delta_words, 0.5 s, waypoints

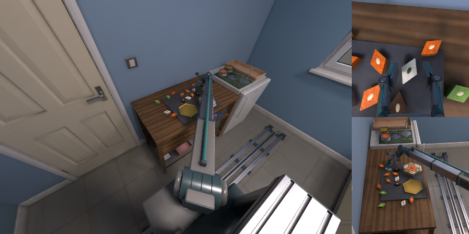R 205 741 1099, -44 77 47, 73 0 68, 47. Base. Camera 1629, 0 75 66, 100 0 0

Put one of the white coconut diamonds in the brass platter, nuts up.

R left 5 down 21 ccw 3 B500500500
